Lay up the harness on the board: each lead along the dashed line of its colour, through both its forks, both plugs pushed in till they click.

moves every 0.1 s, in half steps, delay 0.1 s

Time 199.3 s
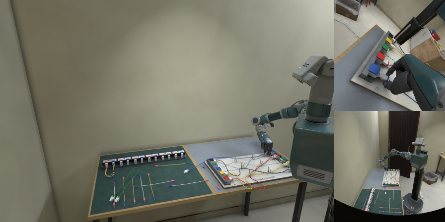C517 R667675571498600493519494402002t517535624i518559626m507545562r490543556l478542550e706589545

R511500501500504500500
R510500499500506500500
R510500499500508500500
R510498499500506500500
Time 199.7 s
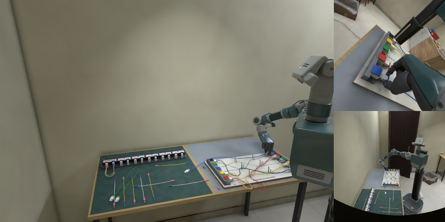C517 R669675571497600493517493402002t516535624i518559626m507545562r490543556l478542550e706588544

R507498499501504499500
R507500499501502499500t505517494
R506500498
hold
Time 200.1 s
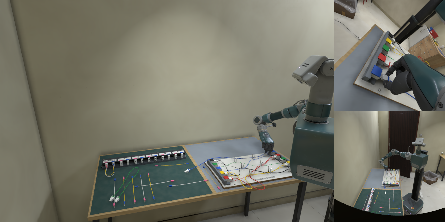C517 R669675572497600493515494401002t516535624i518559626m507545562r490543556l478542550e707588544

hold
R506498500496496496500
R506498500493494493500
R508500501
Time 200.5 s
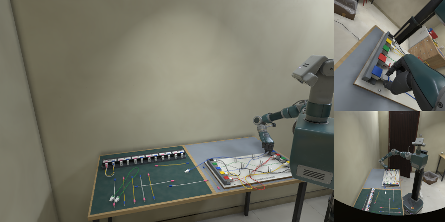C517 R669674572497600492515493401002t515535624i518559626m507545562r490543556l478542550e706588544

R513500499
R514500501t506517494
R513500499
R511500501500500497500
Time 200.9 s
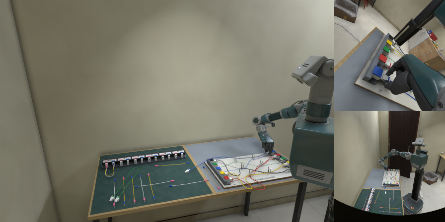C517 R670674572499600490517490402002t515535624i518559626m507545562r490543556l478542550e705589545

hold
hold
hold
R509502498500498494500t508524490i503473488
R506502498501494492500t508526489i504472487
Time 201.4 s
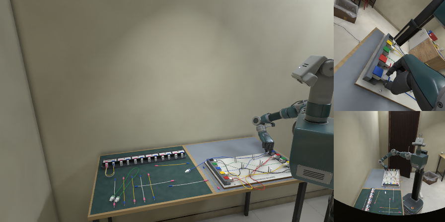C517 R670674572500599490517490402002t515535624i517559626m507545562r490543556l478542550e705589545

R506502498501494492500i504472486
R509500498t509527488
hold
Rt507521492i504479491
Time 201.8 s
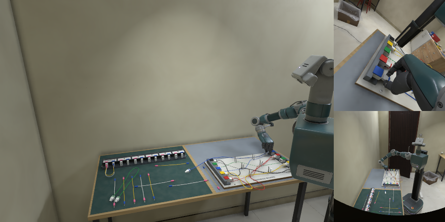C517 R670675572504599490520489403002t515535624i516558626m507545562r490543556l478542550e704590546

R506500498t502507498i501493498
R499500496503500500500t500499500i499500500
R495500497506500500500t500498500i499501500
R490500495507498502500t500498500i499501499
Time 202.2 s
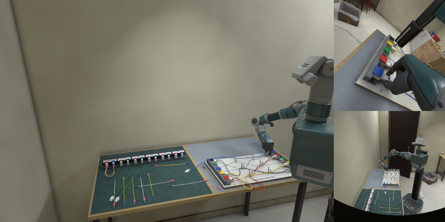C517 R670675572504599490520490403004t515534624i516560626m507545562r490543556l478542550e704590546

R479500492511496506500t500498500i499501499
R471500488514494509500t500498500i499501500
R478500490511496506500i500501500
Rt501500500i500501500m500500502r500499502l500499501
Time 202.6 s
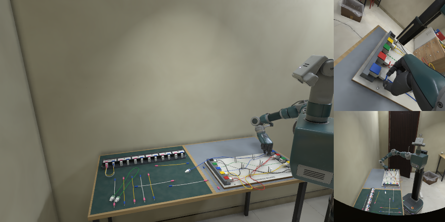C517 R667675571500600497522498403007t515531624i515562626m507545562r490543556l478542550e706589545

Rm500499505r500499504l500499503
Rt500502501i500496500m499498511r500498510l501497509
Rt500504501i501494500l501498508
Rt500505500i501493500
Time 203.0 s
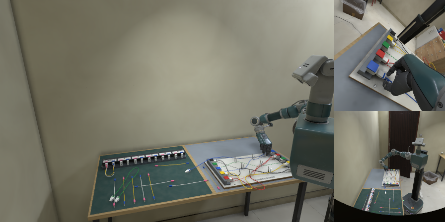C517 R665675571499600500523500403006t515531624i515562626m507544568r490541561l478540555e706589545

Rt500506500i501494500
R500498497t500506500i501494500
Rt500505500i501493499
Rt500507499i501493498
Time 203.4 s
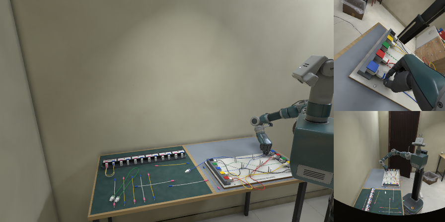C517 R665675571499600499523500403000t515538625i517554626m506543574r490540566l479539560e706589545

Rt500508499
R503500497t500508498i501494498
Rt501517494i502485494m500500498r500500497l500500498
R504498499i502484494m501500497l501500497
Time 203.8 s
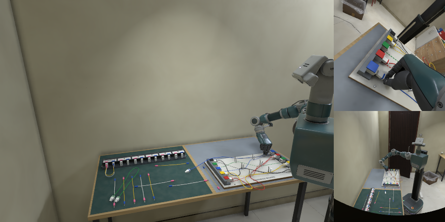C517 R665675571499600499523500403000t515539626i517553626m506543574r490540566l479539560e706588545

R510498499t501518494i503484494m501500497r500500497
R515498502i503484494m500500497r500500497l501501497
R520498501t502521492i504481492m500500497r500500497
R525496502t501524490i503478490m500500497r500500497l500500498
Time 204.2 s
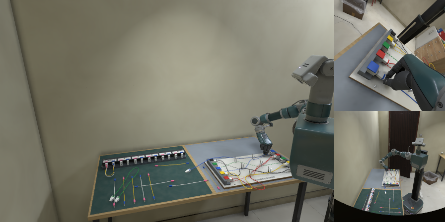C517 R665675571499600499523500403000t516539626i517552626m507543571r490540563l479539557e706588544

R528498502t502526489i504475488m500500497r500500497l500500498
R530500503t503528487i506472486m500500497l500500498
Rt503530486i506469484m500500497r500501497l500501498
R524502503t504531485i507468483l500501498
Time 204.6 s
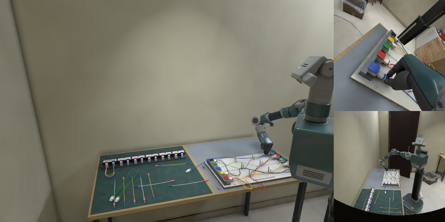C517 R667675571498600499524500403000t515541625i516553626m506543566r490540559l479540553e707587544

Rm500501498
Rr499501499l500501499
Rm500501499
R521502503m500501499r500502499
R524502503
R525502504
R528504505
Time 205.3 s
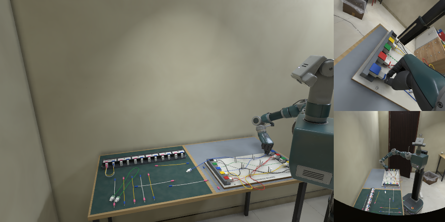C517 R667675571498600499523500403000t514542625i516553626m506545563r490543556l478542551e708587544

R524502503t504526488i506471486m500500501r499500501
R513502502t502511495i502487494m500499505r500498503l501498502
R503502500t501492499i500506499m500498510r500499505l501498506
R499500499t501486500i499513500m500500508r500499505l500499505
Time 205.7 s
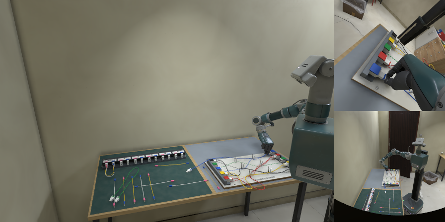C517 R667675571498600499523500403000t514542625i516553626m506545563r490543556l478541551e707587544

R497498497t502484500i499514499l500499503
Ri499513499m500500502r500500502l500500502
R495492494t500497500i499505499r500500502
R496484496i500499500r500500502l500500502
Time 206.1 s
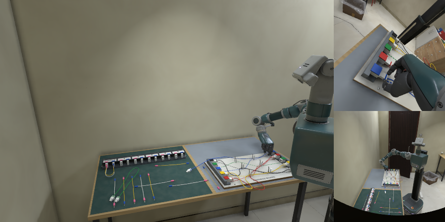C517 R668675572499600499522500403015t515526624i515568625m506544573r490541562l478539557e708588544

R493466495501504501500i500497501m500500501r500500502
R488442495503512500500t500501500
R472424490503528500500r500499501l501500501
R450416483503544500500r500499501
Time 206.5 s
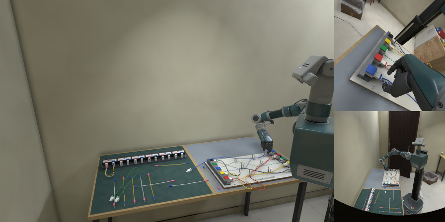C517 R666669571499600500520501402014t515527624i515567625m507544574r490541565l478539559e709586543

R429424474503556500500
R413440471500562500500
R399464467500566500500
R387482466499568501500
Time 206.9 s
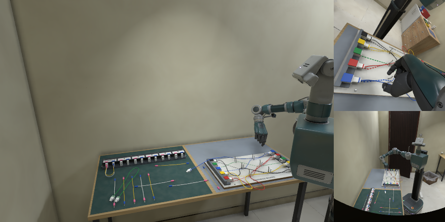C517 R655655568500600503490503401013t515527624i515567625m507544574r490540566l479539560e712583541

R382496463497570503500
R378500461497570503500
R376504460499570501500
R378504461499568501500
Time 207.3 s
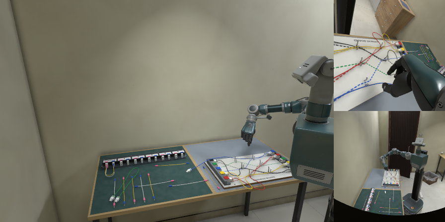C517 R629652561500600501440501420013t515527624i515567625m507544574r490540566l479539560e709585543

R378504461500568503500
R378502461501570501500e459512523
R380502462501568501500e447512528
R386502462501564501500e437512529
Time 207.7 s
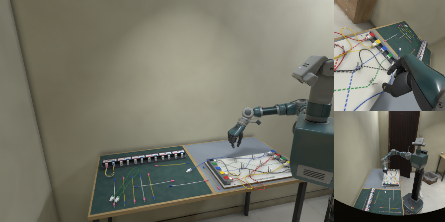C517 R605652554501600500410501456013t515527624i515567625m507544574r490540566l479539560e702588547

R390504464501560501500
R393502464501560501500
R392502465501560501500
R386502465503564500500
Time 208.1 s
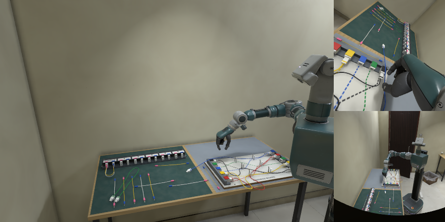C517 R585652548500600500400500492013t515527624i515567625m507544574r490540566l479539560e688592553

R382502463503568500500
R380506462503570500500
R385512463503568500500
R396524467503568500500e347534472
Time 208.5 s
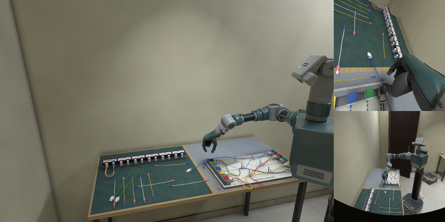C517 R559653541500600499409500542013t515527624i515567625m507544574r490540566l479539560e661598556

R407536470503566500500e362532462
R422546475503562500500
R436552479503556500500
R456546483501544499500
